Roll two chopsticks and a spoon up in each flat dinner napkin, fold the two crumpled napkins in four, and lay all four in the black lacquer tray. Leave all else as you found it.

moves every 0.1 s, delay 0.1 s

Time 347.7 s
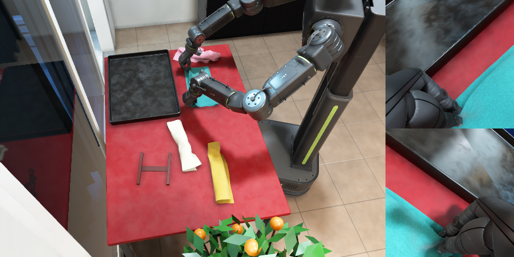C554 R490783554530595494405529492000t513535606i521542606m507541606r492536547l482535543e563702582 L497784500536590523593464495000t513467605i520461605m507460606r491464547l482465543e554715436

Lt501484494
Rt500512496i498496498m498497497r500500501l500500501 Lt501489496i499502499m498502497r500500501l500500501
Rt500499498i500505500m499505499r500499505l501498504 Lt500500499i500493501m499494499r500502505l500501503
Rt500491499i499507499m499512499l501499505 Lt500507499i501487501m499486500l500501504
Rt500490499i500510500m499512500r500499506l501498505 Lt501508499i501485501m500488499r500501507
Rt500491499i500510499m499509500r500499504 Li500489499
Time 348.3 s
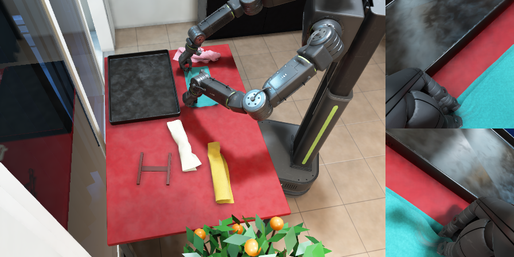C554 R490783554530595494405529492008t513529605i520547605m505551605r492535553l482534547e563702582 L497784500536590523593464495009t513472604i520451606m505449606r491466552l481466547e554715436

Rt500496500i500507500m500503501l500499502 Li500495499l500500501
Lt500501500l500500501
Rl500500501 Ll500500501
Lm500501500l501500501
Ri500499500m500500499
Ll500500501
Ll500500501
